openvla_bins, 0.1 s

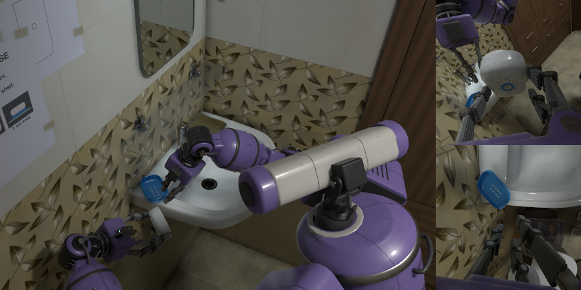R -152 142 1346, -41 62 67, 75 64 -13, 22. L -186 238 1220, 65 -9 75, 52 78 -36, 76. Camera 1960, 5 -76 -64

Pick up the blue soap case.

123 131 136 136 147 145 44 127 131 129 127 121 141 111
